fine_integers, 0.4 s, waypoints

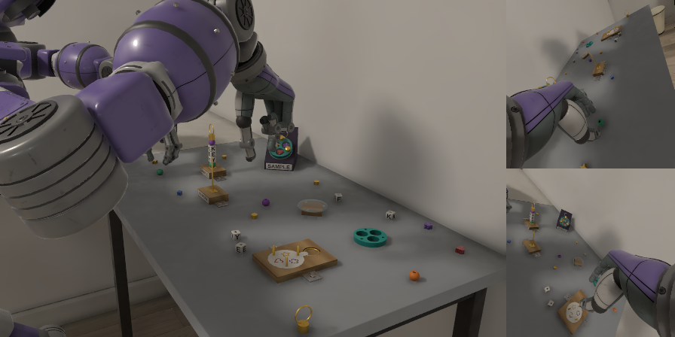R 451 -296 990, 0 0 -100, 92 39 0, 23, tips 15 21 124, 15 73 125, 6 43 74, -10 40 66. L 431 166 842, 1 0 -100, -63 78 -1, 31, tips 15 -24 124, 24 -70 125, 6 -70 125, -10 -40 66. Base. Camera 98 -922 1214, 45 83 -34, 88 -47 0
45063,-29567,99034,17337,26157,32,2251,1480,2076,12442,1495,7308,12504,606,4346,7432,-1011,4011,6620,43109,16624,84182,-10393,29588,-71,3101,1517,-2371,12399,2350,-6966,12507,584,-6978,12531,-967,-3976,6627,0,0,0

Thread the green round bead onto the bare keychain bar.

45062,-29572,99025,17336,26157,27,2282,1441,2055,12415,1470,7319,12499,595,4348,7445,-1011,4016,6666,43162,16580,83715,-10348,29633,-32,3109,1523,-2307,12441,2375,-6959,12571,583,-6997,12537,-967,-4066,6628,-6,1,1
